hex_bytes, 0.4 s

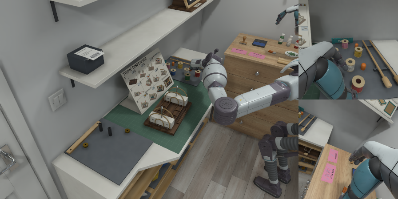R 1023 673 1712, 0 100 0, -69 0 72, 119, tips 21 -14 152, 30 130 154, 6 130 155. L 359 939 1524, 22 84 50, 91 0 -41, 39, tips 22 -17 153, 21 -98 154, 9 -54 93. Base. Camera 1034, 0 63 78, 100 1 0

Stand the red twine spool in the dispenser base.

80080080080080080000080080080080080080080080080084A7DD89E8098297F4AE68007FF8008007F1800800800800800800800
